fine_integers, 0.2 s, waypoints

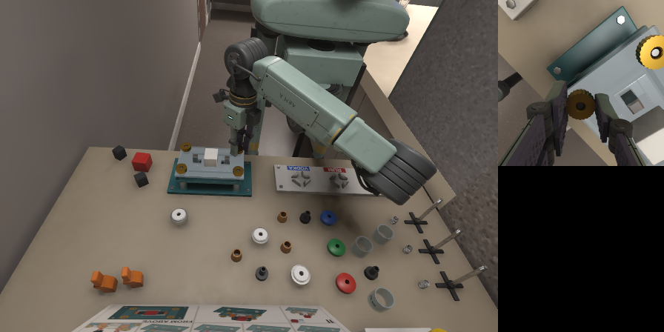R 349 -212 97, 0 0 -100, 78 -63 0, 26. Base. Camera 862 -238 571, -68 8 -73, 2 100 9
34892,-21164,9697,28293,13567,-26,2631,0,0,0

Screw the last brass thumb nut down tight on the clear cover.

34858,-21064,9704,30711,6454,-39,2054,-1,2,0
